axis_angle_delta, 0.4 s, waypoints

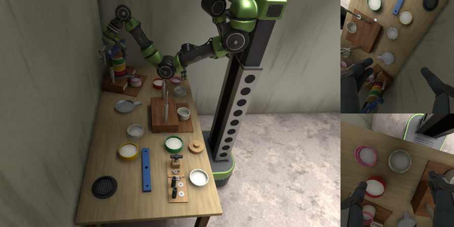R 244 -253 183, 0 0 -100, -35 94 0, 126, tips 0 -75 146, 12 74 147, -12 74 147. L 664 117 513, 0 0 -100, 90 43 0, 102, tips 0 60 145, 12 -59 147, -12 -59 147. Base. Camera 501 1217 1135, -10 -73 -68, -99 9 6

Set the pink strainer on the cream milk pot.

right position: 0.0 -0.1 0.0
left position: 0.0 -0.1 0.0; gripper: 10.2; thumb: 0.0 0.0 0.0; index: 0.0 0.0 0.0; middle: 0.0 0.0 0.0
base: -1.7 -11.3 -0.2
